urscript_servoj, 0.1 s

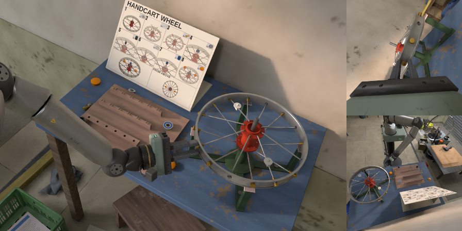R joints -42 75 -48 119 58 -51 -91, 601 -165 129, 71 -71 0, -34 -34 -88, 19. Torso joints 549. Camera 37 -334 916, 61 26 -75, 48 -87 9
servoj([-0.7324, 1.3154, -0.8350, 2.0740, 1.0198, -0.8864, -1.5943])
rq_move(211)
set_torso([0.549])

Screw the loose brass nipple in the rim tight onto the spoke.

servoj([-0.7297, 1.3135, -0.8321, 2.0734, 1.0174, -0.8864, -1.5877])
rq_move(232)
